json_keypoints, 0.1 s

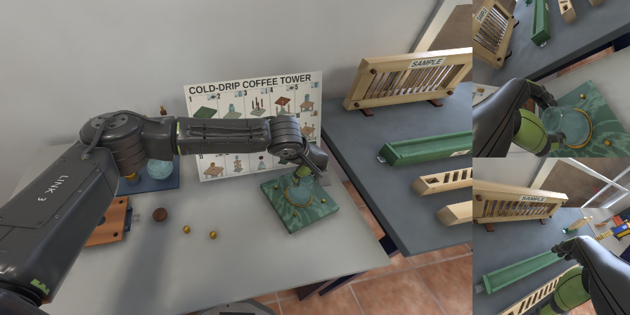R 521 -523 1091, -1 0 -100, 76 -64 0, 96, tips 15 -12 123, 21 106 124, 4 106 125, -13 107 122, -28 104 102. L 447 -180 827, 2 1 -100, -50 87 0, 40, tips 15 -18 124, 24 -73 125, 6 -74 126, -10 -43 56, -22 -42 51. Base. Camera 101 -2 1307, 66 2 -75, 2 -100 0
{"right": {"points": [522.2, -522.5, 1211.2, 477.0, -485.5, 1091.3, 565.7, -560.3, 1091.0], "thumb": [14.9, -12.0, 123.1], "index": [21.1, 105.7, 124.2], "middle": [4.0, 106.3, 125.3], "ring": [-12.5, 106.7, 121.6], "little": [-28.2, 104.4, 102.2]}, "left": {"points": [444.6, -180.9, 947.0, 431.8, -153.6, 827.0, 462.0, -205.8, 827.0], "thumb": [15.4, -18.2, 124.4], "index": [23.7, -73.4, 125.3], "middle": [5.9, -73.7, 125.7], "ring": [-9.9, -43.2, 55.8], "little": [-21.9, -41.7, 50.7]}, "base": [0.0, 0.0, 0.000]}

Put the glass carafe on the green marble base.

{"right": {"points": [522.0, -522.0, 1211.5, 476.9, -485.3, 1091.6, 565.5, -560.0, 1091.4]}, "left": {"points": [444.1, -180.3, 956.8, 428.5, -148.0, 836.8, 464.3, -209.9, 836.9], "thumb": [15.4, -13.2, 124.4], "index": [23.7, -79.9, 125.2], "middle": [5.9, -80.2, 124.9], "ring": [-9.9, -41.2, 58.3], "little": [-21.4, -39.7, 52.7]}, "base": [-0.1, 0.1, 0.000]}
